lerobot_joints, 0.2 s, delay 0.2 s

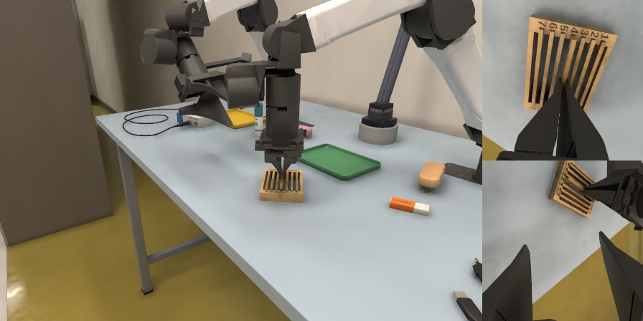R joints 13 30 76 66 49 20, 416 -94 979, -3 67 -74, 9 74 66, 75. L joints 29 39 71 70 90 74, 409 54 888, 0 0 -100, -70 71 0, 3. Camera 826 494 1159, -54 -75 -38, -80 59 -3
{"right_j1.pos": 12.6, "right_j2.pos": 30.0, "right_j3.pos": 75.8, "right_j4.pos": 65.5, "right_j5.pos": 48.9, "right_j6.pos": 20.3, "right_grip.pos": 100, "left_j1.pos": 29.5, "left_j2.pos": 39.2, "left_j3.pos": 70.7, "left_j4.pos": 70.2, "left_j5.pos": 89.9, "left_j6.pos": 74.0, "left_grip.pos": 4}

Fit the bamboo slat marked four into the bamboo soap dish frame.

{"right_j1.pos": 12.6, "right_j2.pos": 30.0, "right_j3.pos": 75.8, "right_j4.pos": 65.5, "right_j5.pos": 48.9, "right_j6.pos": 20.3, "right_grip.pos": 100, "left_j1.pos": 29.4, "left_j2.pos": 39.3, "left_j3.pos": 71.2, "left_j4.pos": 69.7, "left_j5.pos": 89.7, "left_j6.pos": 73.9, "left_grip.pos": 0}
